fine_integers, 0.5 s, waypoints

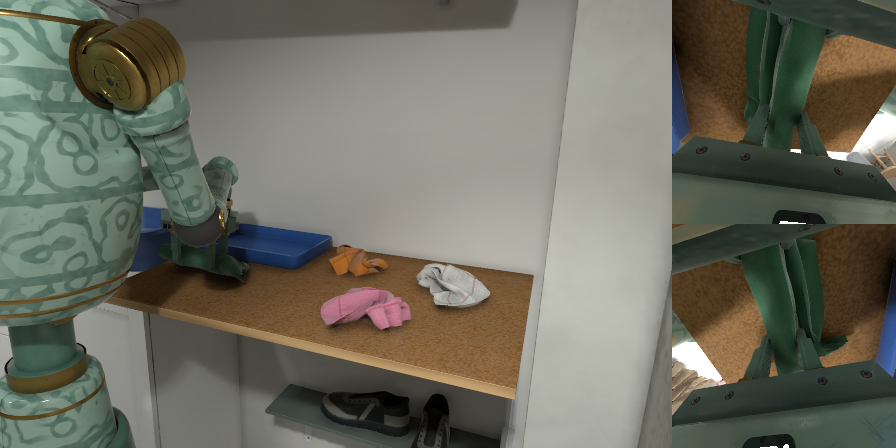R 418 -43 48, -11 1 -99, 99 0 -11, 33. L 418 62 47, -11 0 -99, -99 0 11, 38. Base. Camera -486 -799 440, 87 42 -25, 43 -90 1
41850,-4252,4804,-21635,-21636,1060,3310,41843,6225,4708,21629,-21649,-1123,3809,0,0,0

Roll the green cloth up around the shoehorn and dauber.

40734,-4256,8188,-20405,-20362,3357,3152,40706,6182,8037,20324,-20448,-3372,3533,21,-4,-2
